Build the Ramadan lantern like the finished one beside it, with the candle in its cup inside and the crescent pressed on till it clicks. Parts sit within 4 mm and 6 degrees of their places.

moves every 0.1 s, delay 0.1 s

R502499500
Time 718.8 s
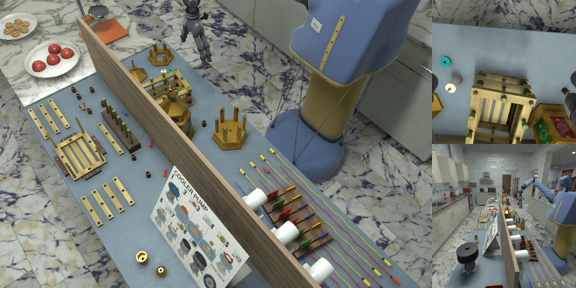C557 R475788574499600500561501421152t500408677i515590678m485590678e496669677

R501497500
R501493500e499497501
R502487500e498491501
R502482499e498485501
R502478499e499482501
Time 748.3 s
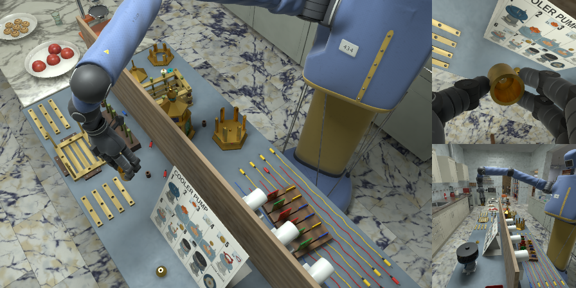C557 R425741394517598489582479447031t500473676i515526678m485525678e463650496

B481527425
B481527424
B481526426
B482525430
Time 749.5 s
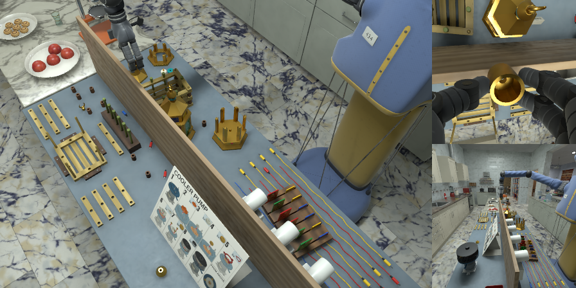C557 R420742502511598482551479416031t500473676i515526678m485525678e502651580

hold
hold
R505489500e501494493
R508483499e505486494
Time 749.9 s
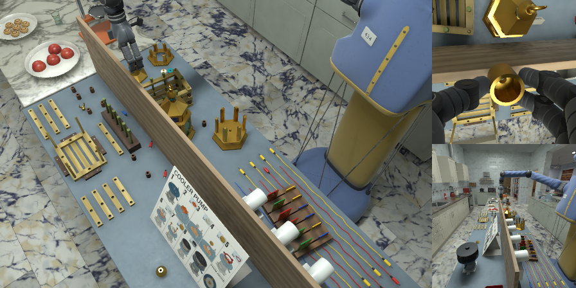C557 R421741502511598482551479416031t500473676i515526678m485525678e503649580

R523484498500502500500e506489510
R541492498500504500500e507499531
R555500498499506499500e507507544
R562507498498508498500e507513547
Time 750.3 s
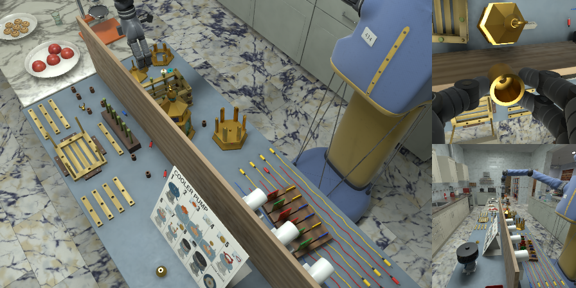C557 R436738501509598482546479414031t500473676i515526678m485525678e507646593

R564511497498509498500e507517545
R564514496498510498500e507520540
R562517495498510498500e506521535
R559522496498510498500e504527532
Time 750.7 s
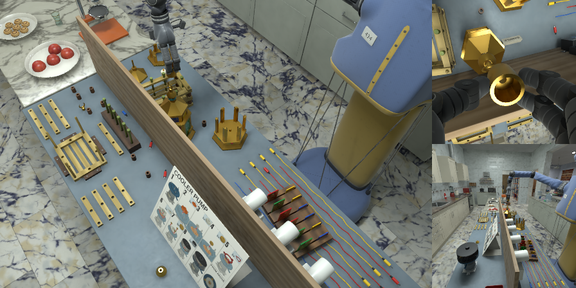C557 R459743499508597478534477409031t500473676i515526678m485525678e510651608

R555530497498509498500e502531528
R551538498498508498500e501530522
R549541497498508498500e501527518
R549543498499508498500e500526515
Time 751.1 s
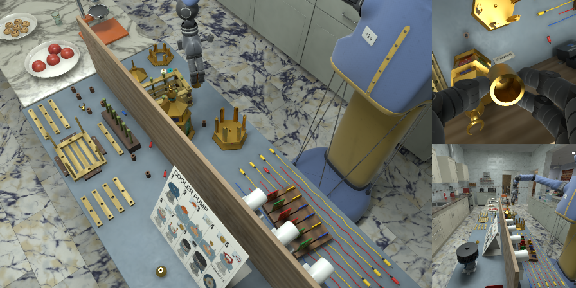C557 R484760498505597475520475405031t500473676i515526678m485525678e512664621

R549543498499507499500e499526511
R548543498499506499500e499522510
R548543498498505499500e499521506
R546543498499504499500
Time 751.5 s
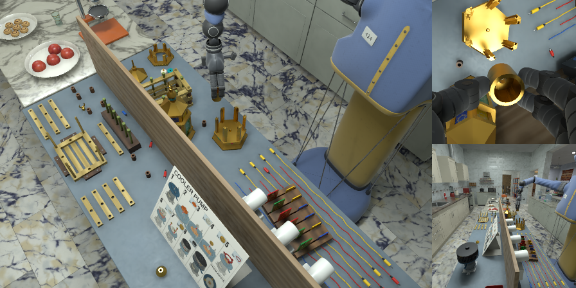C557 R504779496503596473511473404031t500473676i515526678m485525678e511673623

R538542498499503499500
R527541499
R515532500e497516499
R506521500500500500500e498509501
